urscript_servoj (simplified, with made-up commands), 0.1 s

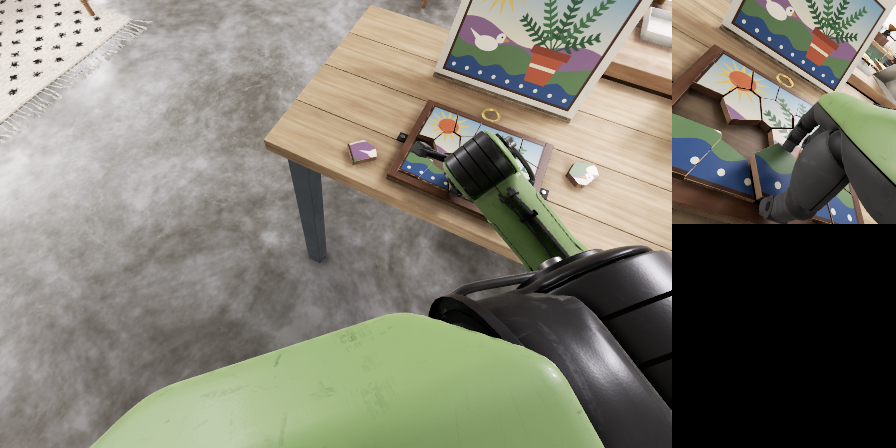R joints -9 40 136 -107 70, 375 -362 42, 5 -8 -100, 56 -83 9, 36, tips 15 11 125, 15 80 126, 6 45 63, -10 43 56. Torso joints 641. Base. Head -17 64. Camera 109 -19 575, 42 -13 -90, -30 -95 0
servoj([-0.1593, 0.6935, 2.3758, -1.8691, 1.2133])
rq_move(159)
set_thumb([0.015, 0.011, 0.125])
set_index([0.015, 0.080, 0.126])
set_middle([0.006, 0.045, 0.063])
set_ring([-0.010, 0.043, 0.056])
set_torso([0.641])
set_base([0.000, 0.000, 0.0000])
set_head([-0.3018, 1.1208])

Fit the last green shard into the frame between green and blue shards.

servoj([-0.1653, 0.6932, 2.3704, -1.8584, 1.2177])
rq_move(199)
set_thumb([0.016, 0.024, 0.124])
set_index([0.016, 0.068, 0.125])
set_middle([0.007, 0.044, 0.063])
set_ring([-0.010, 0.042, 0.056])
set_base([0.000, 0.000, 0.0002])
set_head([-0.3028, 1.1209])
